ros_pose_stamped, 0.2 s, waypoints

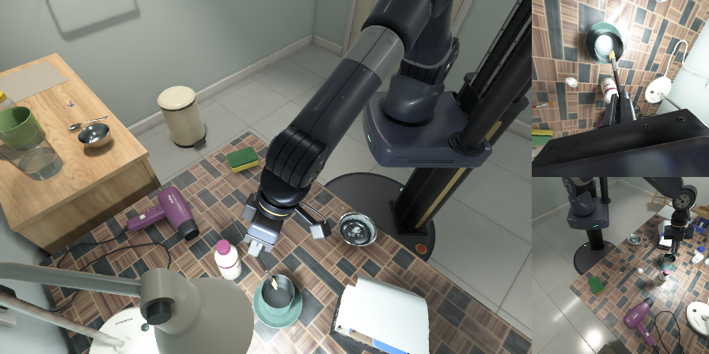R 490 496 963, 31 18 -94, 24 94 26, 5. Camera 442 728 1470, 5 -62 -78, -100 -4 -4
pose: {position: {x: 0.4902, y: 0.4956, z: 0.9634}, orientation: {x: 0.138, y: 0.974, z: 0.111, w: 0.141}}
gripper: {position: 0.0051}

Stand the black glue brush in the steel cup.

pose: {position: {x: 0.4888, y: 0.4956, z: 0.9575}, orientation: {x: 0.139, y: 0.974, z: 0.112, w: 0.141}}
gripper: {position: 0.0000}
